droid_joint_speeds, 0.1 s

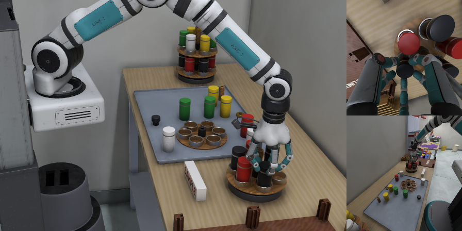R joints 35 46 84 2 50 -36, 570 -349 120, 1 2 -100, 100 -1 1, 43, tips 0 -30 146, 29 -9 146, 17 24 145, -18 23 146, -28 -9 146. Torso joints 719. Base. Camera -131 -1327 873, 34 82 -46, 93 -37 3

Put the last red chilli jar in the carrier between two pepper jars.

[0.00, 0.00, 0.00, 0.00, 0.00, 0.00, 0.69, 0.000, 0.000, 0.000, 0.017, -0.010, 0.000, 0.007, 0.011, 0.011, -0.006, 0.012, 0.011, -0.018, -0.009, 0.000, 0.000, 0.000, 0.000, 0.00]
